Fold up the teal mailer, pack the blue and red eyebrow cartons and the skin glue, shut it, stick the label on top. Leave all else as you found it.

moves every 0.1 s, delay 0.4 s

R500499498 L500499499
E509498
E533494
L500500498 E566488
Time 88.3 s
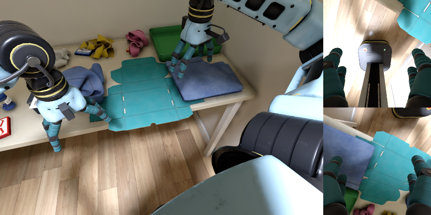C551 R526577351500600500423500436112t519434631i519566631m481566631r481434631e592545318 L451589299500600500577500564112t519566631i519434631m481434631r481566631e405545239 E461551

E600483
E624479
E636477
E631477
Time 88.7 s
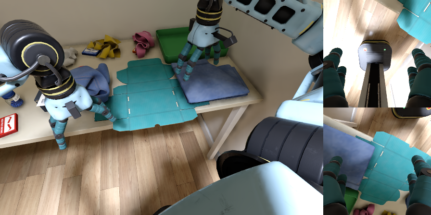C550 R540578347500600500416500445112t519434631i519566631m481566631r481434631e601546307 L459590304500600500584500555112t519566631i519434631m481434631r481566631e407546249 E467550

E612480
E580486
hold
hold
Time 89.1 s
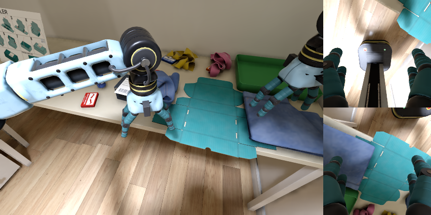C545 R597580310500600500400500496112t519434631i519566631m481566631r481434631e629548244 L506592315500600500600500504112t519566631i519434631m481434631r481566631e433548295 E498545

hold
hold
hold
hold
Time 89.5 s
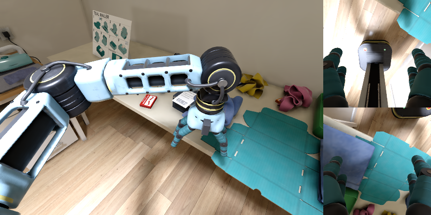C542 R616581281500600500403500523112t519434631i519566631m481566631r481434631e629549209 L530593310500600500597500477112t519566631i519434631m481434631r481566631e454549311 E514542

hold
R499497500t500511500i500490500m500490500r500510500 L499497499t500489500i500511500m500511500r500489500
R499496500t500512500i500488500m500488500r500512500 L499496499t500488500i500512500m500512500r500488500
R499496499t500511500i500489500m500489500r500511500 L499496499t500489500i500511500m500511500r500489500
Rt500511499i500490499m500490499r500510499 Lt500489500i500511500m500511500r500489500
Rt500511500i500490500m500490500r500510500 Lt500489500i500511500m500511500r500489500
Rt500511500i500489500m500489500r500511500 Lt500489500i500511500m500511500r500489500
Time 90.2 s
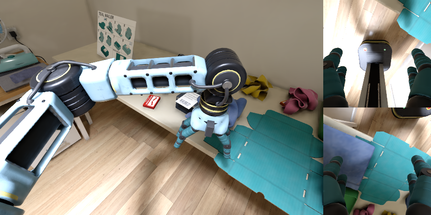C542 R616581280500600500403500524104t519441632i519561632m481561632r481439632e629549209 L530593310500600500597500476104t519560632i519439632m481439632r481561632e454549311 E514542

Rt500512500i500489500m500489500r500511500 Lt500489500i500510500m500510500r500489500
Rt500512500i500489500m500489500r500511500 Lt500489500i500511500m500511500r500489500
Rt500512500i500489500m500489500r500511500 Lt500489500i500511500m500511500r500489500
Rt500511500i500489500m500489500r500511500 Lt500488500i500511500m500511500r500488500
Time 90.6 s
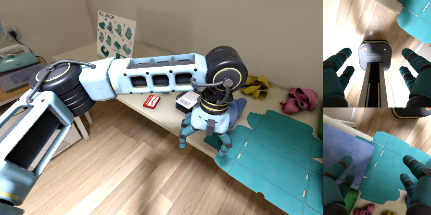C542 R617580280500600500403500524077t519455631i519548631m481548631r481452631e629549209 L530592310500600500597500476076t519545631i519453632m481453632r481547632e455549311 E514542

R498498499t500505500i500489500m500489500r500511500 L498499499t500495500i500511500m500511500r500489500
Rt500504500i500495500m500495500r500505500 Lt500495499i500505499m500505499r500495499
Rt500501500 Lt500498499
R498499499t500507499i500491498m500491498r500509498 L498499499t500493499i500509498m500509498r500491498
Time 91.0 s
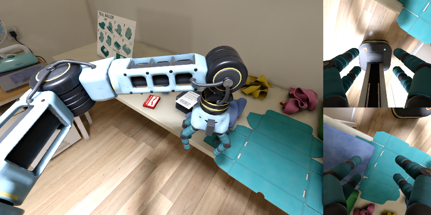C542 R617580280500600500403500524049t519470631i519535631m481535631r481465631e629549209 L530592310500600500597500476050t519532632i519465632m481465632r481535632e455549311 E514542

Rt500501499i500498499m500498499r500502499 Lt500499500i500503500m500503500r500498500
Rt500499500i500499500m500499500r500501500 Lt500494499i500510498m500510498r500490498
Lt500502501i500498501m500498501r500502501
L499500499
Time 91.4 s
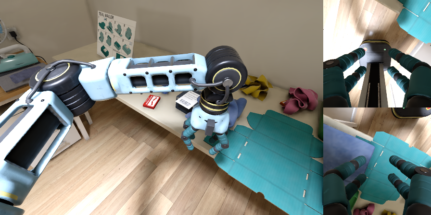C542 R616580280500600500403500524037t519475631i519528631m481528631r481472631e629549209 L530592310500600500597500476037t519525631i519472631m481472631r481527631e454549311 E514542

L498502495497501499500i500496501m500496501
L497504488492503499500t500502500
L496507478485505498500e495508501
L495508468478508497500e494512502
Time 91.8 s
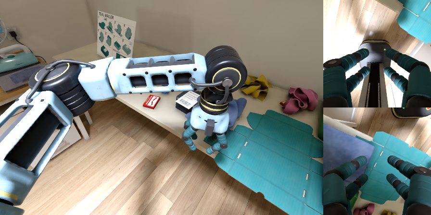C542 R616580280500600500403500524034t519475631i519525631m481525631r481475631e629549209 L530592310500600500597500476028t519522631i519478630m481478630r481522630e454549311 E514542

Re500500501 L494507459470510495500e491517503
L493502450463512493500e489522502
L492496444456512490500e487528501
L492484441450512486500e485530500
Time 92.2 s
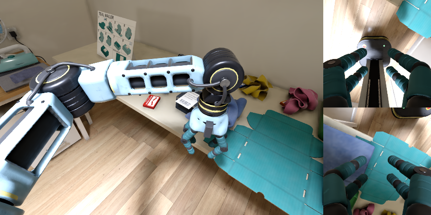C542 R616580280500600500403500524035t519475631i519526631m481526631r481474631e629548209 L529594305501599489596496473034t519525631i519475631m481475631r481525631e453551311 E514542

L492471442445510481500e481534498
L492456449440506477500e478536496
L492443462436501474500e476539493
L493432481433496472500e474541490
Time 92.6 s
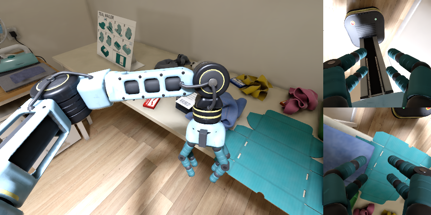C542 R616580280500600500403500524035t519475631i519526631m481526631r481474631e629549209 L528594288505586449591475466034t519525631i519475631m481475631r481525631e448559312 E514542

L493426505431489471500e474541487
L492427531430482471500e472541484
L490434556429476475500e471541480
L487446575427473482500e470541476
